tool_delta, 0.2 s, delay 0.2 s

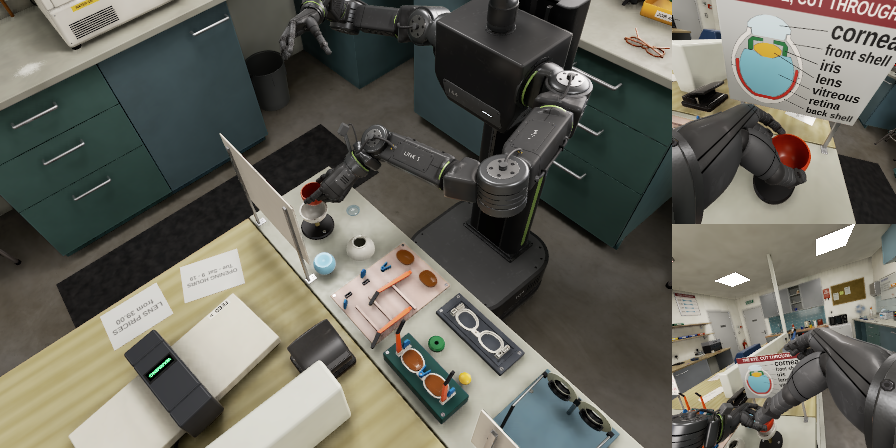R -149 663 1009, 23 42 -88, -83 -39 -40, 81, tips 13 -10 103, 18 89 104, 3 90 105, -11 90 102, -24 88 86. L -170 897 787, -69 65 31, 41 0 91, 36, tips 13 -6 105, 13 -73 105, 5 -37 55, -8 -35 49, -18 -34 44. Base. Camera 1021, -10 79 60, 99 13 0

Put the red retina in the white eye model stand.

R500500500500500500500 L490483506502500499485t500493500i500507500m500500500r500501500l500500500 B500500500
